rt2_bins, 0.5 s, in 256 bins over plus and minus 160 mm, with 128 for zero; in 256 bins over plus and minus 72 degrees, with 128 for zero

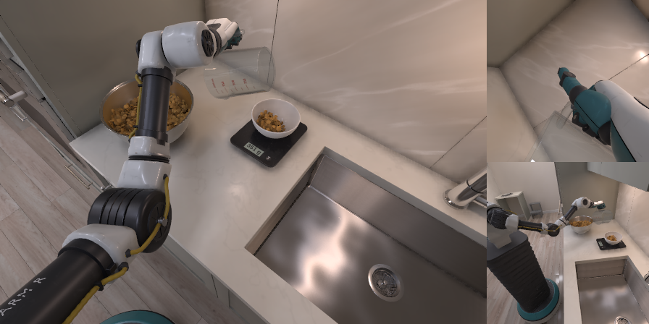R 700 -473 1171, 37 -34 -86, 88 -18 44, 0, tips 66 95 79, 22 46 60, 5 46 58, -12 44 54, -29 46 54. Camera 91 -436 1550, 58 -10 -81, -12 -99 4

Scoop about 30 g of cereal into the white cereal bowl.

0 135 230 138 124 130 145 255 128 128 128 128 128 128 128 128 128 128 128 128 128 128 128
